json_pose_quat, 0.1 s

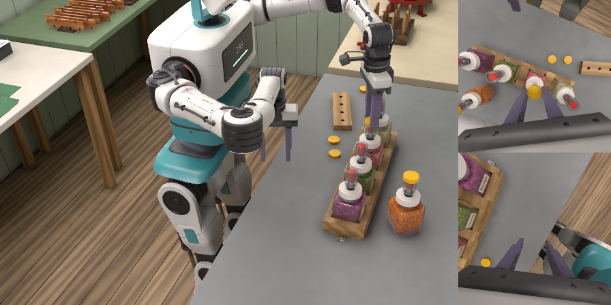R 278 -90 109, 0 0 -100, -95 -32 0, 60. L 515 58 189, 1 0 -100, -49 87 -1, 37. Base. Camera 744 -1269 1096, -37 71 -61, 91 41 -8
{"right": {"position": [0.278, -0.090, 0.109], "rotation": [0.001, -0.811, 0.585, -0.001], "gripper": 0.060}, "left": {"position": [0.515, 0.058, 0.189], "rotation": [0.005, -0.252, 0.968, -0.003], "gripper": 0.037}, "base": [0.000, 0.000, 0.000]}

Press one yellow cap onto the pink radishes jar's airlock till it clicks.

{"right": {"position": [0.280, -0.090, 0.108], "rotation": [0.000, -0.811, 0.585, 0.000]}, "left": {"position": [0.515, 0.059, 0.171], "rotation": [0.000, -0.250, 0.968, 0.001], "gripper": 0.027}}
